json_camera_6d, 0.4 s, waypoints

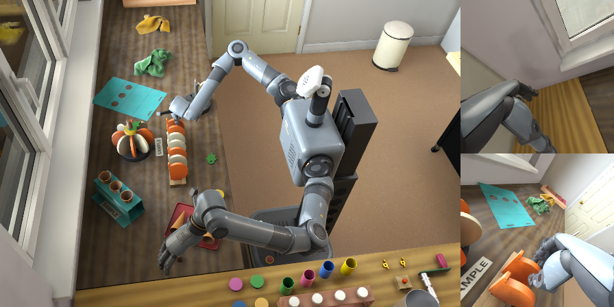R -255 -161 1907, -3 62 78, -14 -78 61, 19, tips 16 28 124, 25 64 125, 6 64 125, -13 40 67. L -152 294 1185, -3 62 78, 83 -42 37, 96, tips 17 13 122, 29 -106 123, 6 -107 125, -18 -107 121. Base. Camera 1541, 3 -62 -78
{"right": {"position": [-0.255, -0.161, 1.907], "rotation": [-0.990, 0.087, -0.109, -0.136, -0.777, 0.614], "gripper": 0.019, "thumb": [0.016, 0.028, 0.124], "index": [0.025, 0.064, 0.125], "middle": [0.006, 0.064, 0.125], "ring": [-0.013, 0.040, 0.067]}, "left": {"position": [-0.152, 0.294, 1.185], "rotation": [-0.561, -0.659, 0.501, 0.827, -0.424, 0.369], "gripper": 0.096, "thumb": [0.017, 0.013, 0.122], "index": [0.029, -0.106, 0.123], "middle": [0.006, -0.107, 0.125], "ring": [-0.018, -0.107, 0.121]}, "base": [0.000, 0.000, 0.000]}

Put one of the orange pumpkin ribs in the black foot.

{"right": {"position": [-0.255, -0.157, 1.913], "rotation": [-0.990, 0.086, -0.111, -0.136, -0.777, 0.615], "gripper": 0.000, "thumb": [0.016, 0.038, 0.124], "index": [0.024, 0.054, 0.125], "middle": [0.006, 0.055, 0.125], "ring": [-0.013, 0.040, 0.067]}, "left": {"position": [-0.152, 0.294, 1.185], "rotation": [-0.561, -0.659, 0.501, 0.827, -0.424, 0.369], "gripper": 0.096, "thumb": [0.017, 0.013, 0.122], "index": [0.029, -0.106, 0.123], "middle": [0.006, -0.107, 0.125], "ring": [-0.018, -0.107, 0.121]}, "base": [0.000, 0.000, 0.000]}
